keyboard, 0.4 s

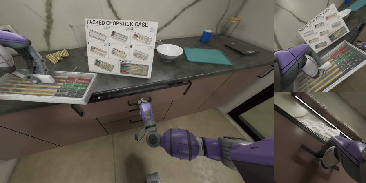R 18 482 329, -20 47 86, -10 -88 46, 0, tips 17 41 123, 23 51 125, 6 46 123, -10 42 56. L -272 161 199, 0 100 0, -15 0 -99, 7, tips 16 -33 125, 21 -55 125, 5 -55 124, -13 -53 122. Base. Head -14 49. Camera 554, 0 75 66, 100 0 0

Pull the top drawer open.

R> d19 f1 s75 ring -1 1 -1 L> x7
